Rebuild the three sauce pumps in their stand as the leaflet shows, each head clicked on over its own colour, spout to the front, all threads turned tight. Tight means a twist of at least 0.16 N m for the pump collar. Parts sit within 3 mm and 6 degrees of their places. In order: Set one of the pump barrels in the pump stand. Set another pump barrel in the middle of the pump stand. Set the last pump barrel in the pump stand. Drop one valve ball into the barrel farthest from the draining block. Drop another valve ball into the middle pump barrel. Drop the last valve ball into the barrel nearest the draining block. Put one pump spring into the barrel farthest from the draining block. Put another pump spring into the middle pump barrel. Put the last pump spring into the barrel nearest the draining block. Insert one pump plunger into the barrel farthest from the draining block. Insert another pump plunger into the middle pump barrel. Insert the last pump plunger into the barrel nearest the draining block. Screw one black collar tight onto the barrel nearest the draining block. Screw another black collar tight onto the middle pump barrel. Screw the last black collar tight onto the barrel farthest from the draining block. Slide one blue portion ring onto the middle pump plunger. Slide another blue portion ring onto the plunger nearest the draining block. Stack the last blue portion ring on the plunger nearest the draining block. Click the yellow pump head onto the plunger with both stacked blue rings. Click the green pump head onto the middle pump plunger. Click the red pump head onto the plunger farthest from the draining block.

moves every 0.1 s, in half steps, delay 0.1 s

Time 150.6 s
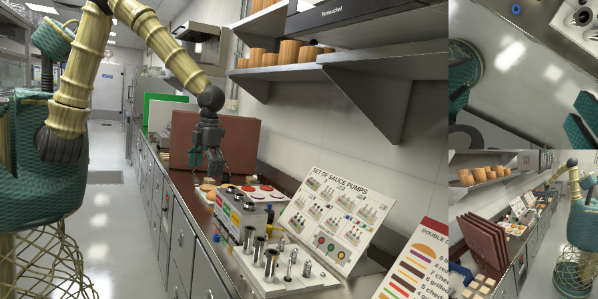C511 R485559473500600500558500419112e392430501

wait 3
Re508492503
Re512486504
R498502501e514484498
Re514482497
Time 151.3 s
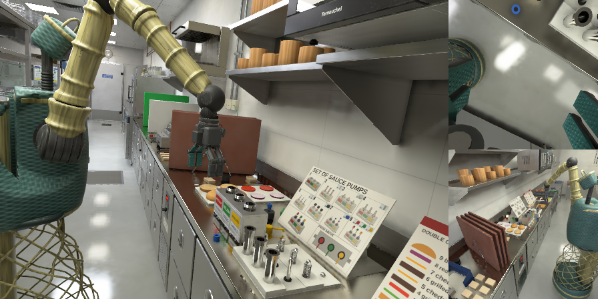C511 R485559473500600500558500419112e393429501

Re516478496
Re519476494
Re521474494
Re524472495
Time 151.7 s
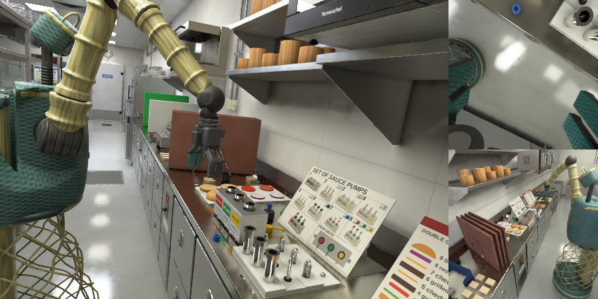C511 R485559473500600500558500419112e397425500

Re527470493
Re529468492
Re529468491
Re529470491
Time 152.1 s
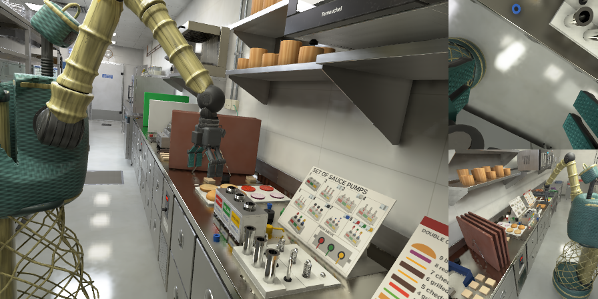C511 R485560473500600500558500419112e403418499

Re529470492
Re529470491
R498498501e529472491
Re529474492
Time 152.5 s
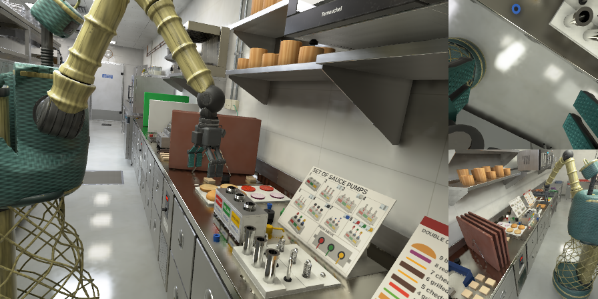C511 R485560473500600500558500419112e409412497

Re529474491
Re529474491
Re529476492
R498498501e529476491
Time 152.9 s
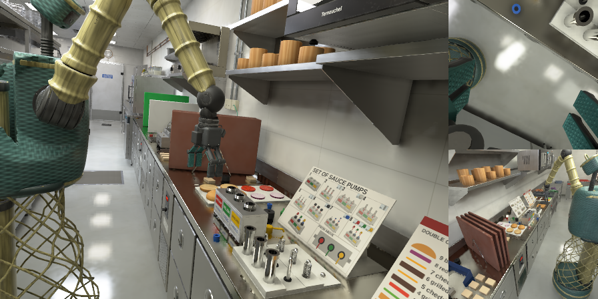C511 R485560473500600500558500419112e416406495

Re530476490
Re532476489
Re529480491
Re521484494
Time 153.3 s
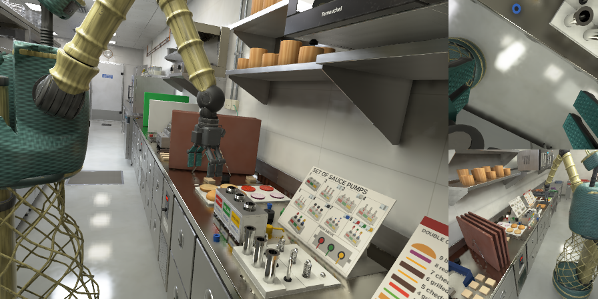C511 R485559473500600500558500419112e423401493

R498498501e515488494
Re511490495
hold
hold
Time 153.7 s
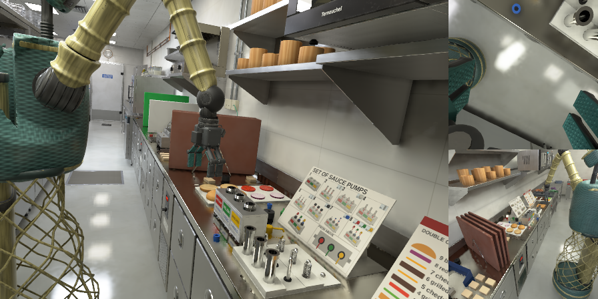C511 R485559473500600500558500419112e427398492

hold
hold
B500500499
B504500492
B511500480
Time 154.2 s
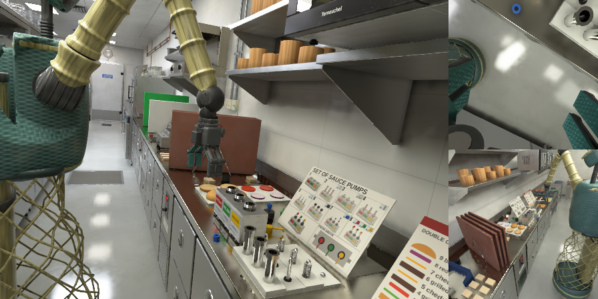C511 R485559473500600500558500419112e427398492

R502500499 B518499465
B525499452
R501500497 B531498442
R499500498 B535498434
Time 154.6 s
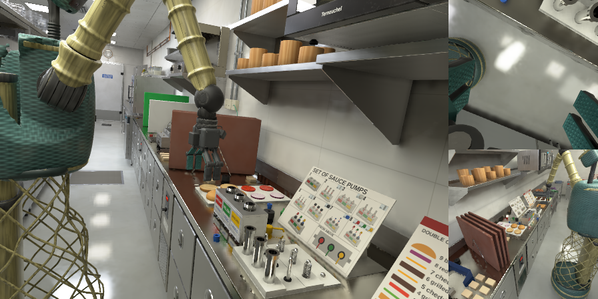C511 R484559460500600500550500413112e428398484

B537498430
R498498501 B538497427
B538497428
B535498435
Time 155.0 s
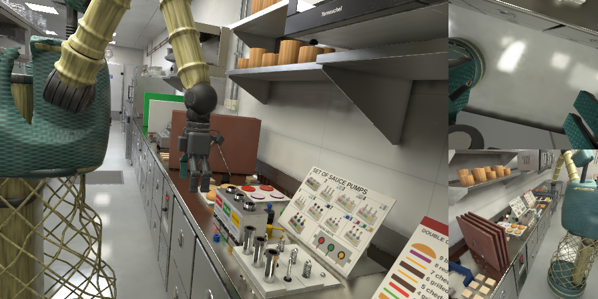C511 R478559433500600500531500405112e429398468

B530498444
B525499452
B519499466
R500498504 B511499479
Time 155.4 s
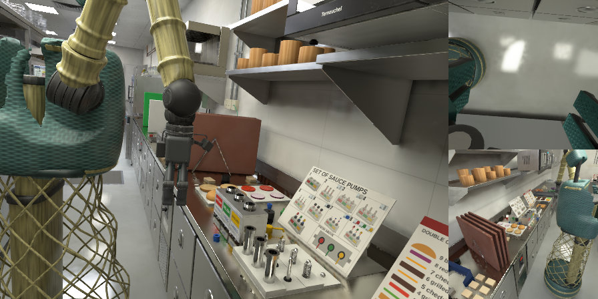C511 R470559412500600501513501401112e427398455

hold
R500498504
hold
hold
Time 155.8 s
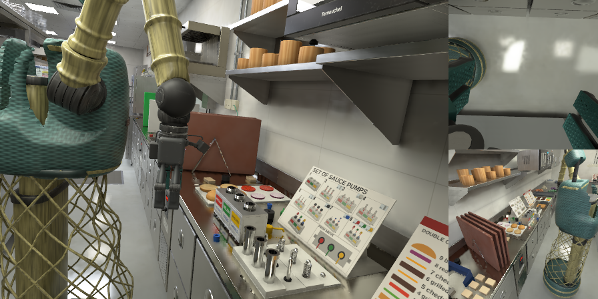C511 R468559408500600501510501400112e427398453

hold
hold
R503500503
R513502510
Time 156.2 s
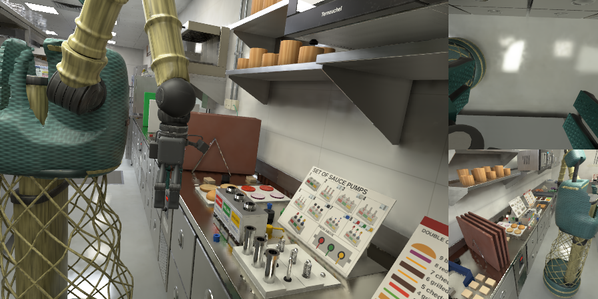C511 R468559408500600500510500400112e427398453

R530508520499500503500e517508500
R549516530e525514498
R565522543499498503500e535520501
R576526554499498503500e542524502
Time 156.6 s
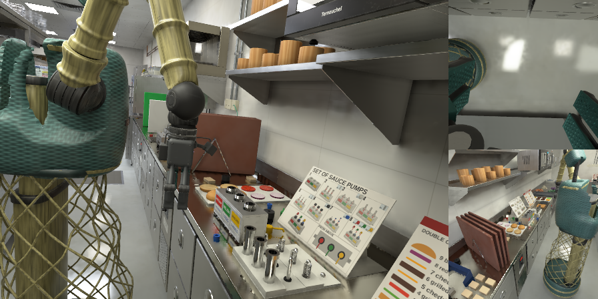C511 R474561412499600500510500400112e431400453

R585528567e548528502
R590532578500500500500e548532502
R592534588e549534499
R590534595499502498500e547536498
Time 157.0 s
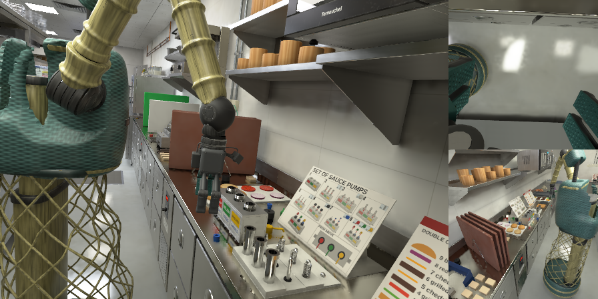C511 R492568426496600499511499401112e441406455

R587530597501502497500e544536497
R579528593503502497500e540536497
R568524587504504494500e535532495
R554518575e527526493
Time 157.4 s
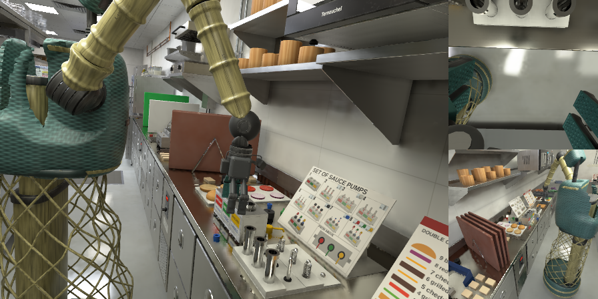C511 R511575446497600498509498400112e452414456

R541512559502502495500e519520494
R525508540503502497500e510514494
R513504521503502497500e504506494
Re500500494
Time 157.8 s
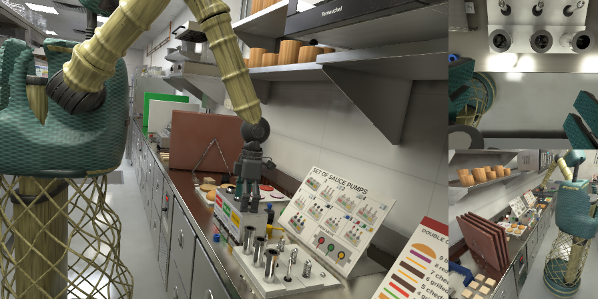C511 R520578458499600499507499400112e457419457

hold
R498498501
hold
hold
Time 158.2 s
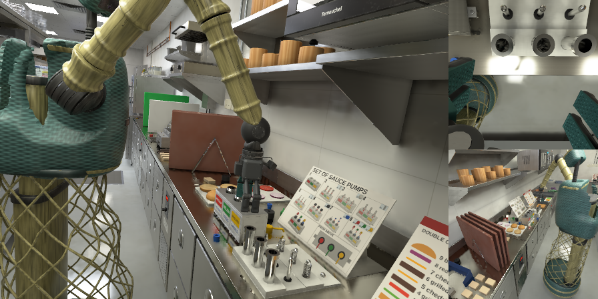C511 R521578459500600500507500400112e457419456

hold
hold
R501498502
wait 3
R514508514500500500479
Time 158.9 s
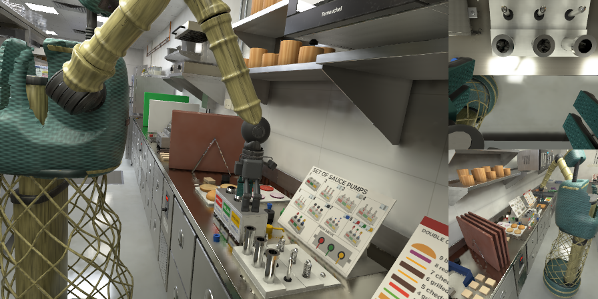C511 R521578459500600500507500400112e457419456

R531518528498500501460
R544528538498500501460
R544534540500500500463
R528536527
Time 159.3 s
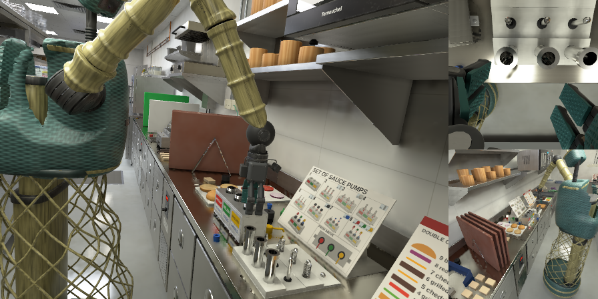C511 R527581464500600499507499400073e463423461

R512532514
R504518505
R501506502
hold
